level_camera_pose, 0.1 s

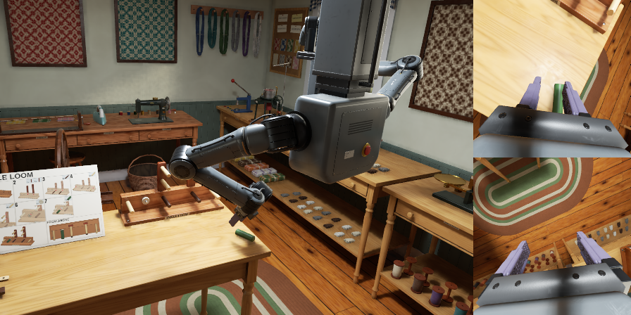R 515 407 1840, -13 99 7, -25 -10 96, 94. L 44 749 1364, -41 82 39, 66 -3 75, 44. Base. Camera 836, 2 33 95, 100 -6 0
R629602710487599507475490596094 L511687591459582539566497575044 B500500500

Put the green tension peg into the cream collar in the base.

L521688589463588531563499578044
